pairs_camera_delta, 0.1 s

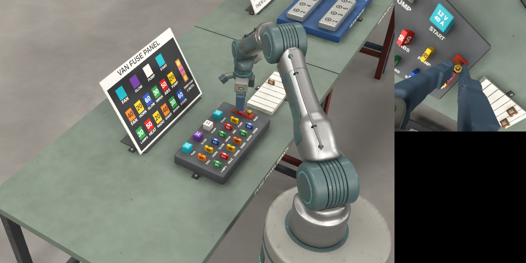R 162 -100 2014, -1 74 67, 14 -67 73, 14. Base. Camera 1346, 0 -74 -67

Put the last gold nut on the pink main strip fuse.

position x=-1 y=+1 z=+0 rotation rx=-0.3 ry=+0.2 rz=+0.2 grip=-3 | base forward=+0 left=+0 turn_left=+0.0
